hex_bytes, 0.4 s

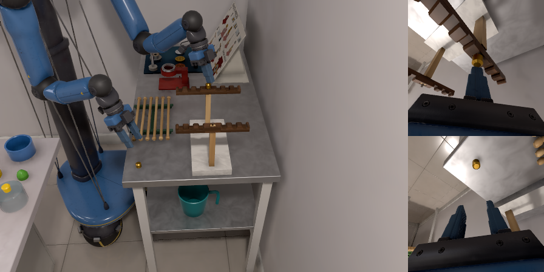R -242 834 905, 40 89 -21, 46 0 89, 42. L 31 725 1136, 30 91 -27, 67 -1 74, 0. Base. Camera 989, 1 67 74, 100 -1 0

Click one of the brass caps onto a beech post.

8008008008008008008E88277F8846800800800FFF800800800
